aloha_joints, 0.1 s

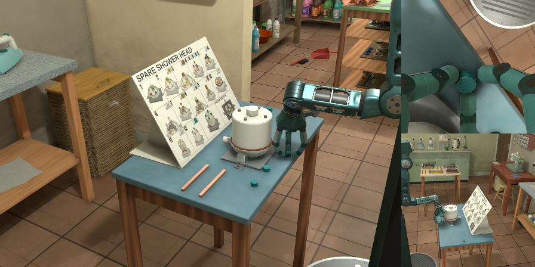R joints 30 -12 104 -39 -82 -103, 257 -181 18, 0 0 -100, 27 96 0, 26, tips 0 -21 152, 18 11 153, -19 11 152. Torso joints 800. Base. Camera 725 985 766, -13 -87 -48, -99 17 -2
[0.528, -0.209, 1.818, -0.673, -1.437, -1.796, 0.17, 0.000, -0.021, 0.152, 0.018, 0.011, 0.153, -0.019, 0.011, 0.152, 0.800, 0.000, 0.000, 0.000]

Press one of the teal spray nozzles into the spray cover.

[0.528, -0.209, 1.818, -0.673, -1.436, -1.796, 0.11, 0.000, -0.016, 0.152, 0.013, 0.007, 0.153, -0.015, 0.009, 0.152, 0.800, 0.000, 0.000, 0.000]
